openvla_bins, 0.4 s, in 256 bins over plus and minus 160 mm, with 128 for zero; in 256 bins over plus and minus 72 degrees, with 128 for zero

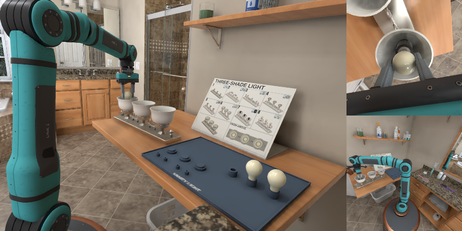R -250 -110 1151, -5 96 26, -86 10 -50, 42. Base. Camera 1156, 5 -96 -26

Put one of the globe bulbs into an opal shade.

127 131 129 128 129 128 74 128 128 128
